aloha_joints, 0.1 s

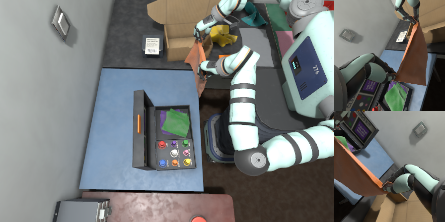R joints 69 83 -52 135 90 -89 94, 434 -225 252, -1 1 -100, 100 9 -1, 0, tips 11 34 105, 18 38 104, 4 42 106. L joints 82 35 -58 117 87 -105 97, 432 -32 251, -1 -1 -100, -87 49 0, 0, tips 12 -35 104, 19 -39 105, 3 -37 105. Torso joints 265. Base. Camera 601 379 870, -2 -39 -92, -100 1 2
[1.423, 0.614, -1.009, 2.042, 1.526, -1.830, 1.687, 0.00, 0.012, -0.035, 0.104, 0.019, -0.039, 0.105, 0.003, -0.037, 0.105, 1.196, 1.449, -0.914, 2.355, 1.576, -1.554, 1.645, 0.00, 0.011, 0.034, 0.105, 0.018, 0.038, 0.104, 0.004, 0.042, 0.106, 0.265, 0.000, 0.000, 0.000]

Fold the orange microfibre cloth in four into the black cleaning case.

[1.431, 0.618, -1.010, 2.039, 1.544, -1.837, 1.675, 0.00, 0.016, -0.058, 0.093, 0.015, -0.024, 0.096, 0.004, -0.030, 0.100, 1.191, 1.449, -0.915, 2.358, 1.564, -1.555, 1.646, 0.00, 0.016, 0.061, 0.091, 0.015, 0.024, 0.096, 0.004, 0.031, 0.100, 0.265, 0.000, 0.000, 0.000]
